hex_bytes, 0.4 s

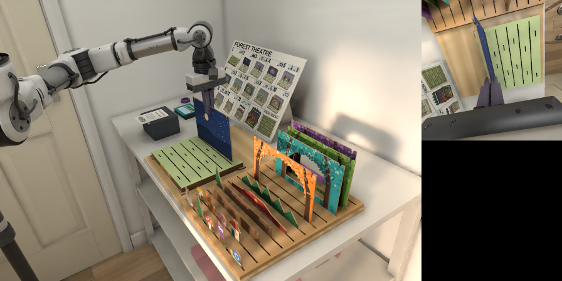R -41 414 904, 2 100 -3, -86 0 -51, 2. Base. Camera 591, -5 50 86, 100 9 0

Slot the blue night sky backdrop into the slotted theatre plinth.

7D28018547F581A7FFFFF800800800
